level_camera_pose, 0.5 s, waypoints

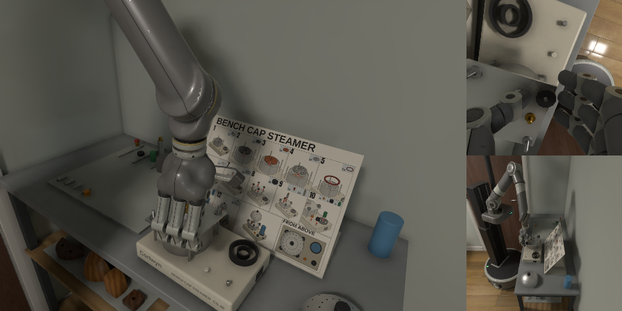R -63 401 449, -1 100 0, -31 0 -95, 35, tips 0 -29 176, 30 26 178, 0 29 178, -30 26 177. Base. Camera 1342, 3 45 89, 100 -7 0
R484600362499600500469500405035t500500500i500500500m500500500r500500500 B500500500

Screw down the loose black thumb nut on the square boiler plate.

R484598362499600500516500401036t500499500i500501500r500502501
